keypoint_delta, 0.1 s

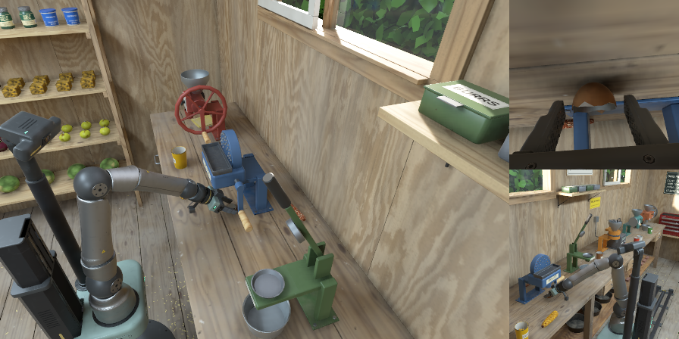R -94 920 1003, 72 64 26, -34 0 94, 61. Camera 1797, 0 59 81, 100 0 0

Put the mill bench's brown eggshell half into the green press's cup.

R500500500499499504502499496
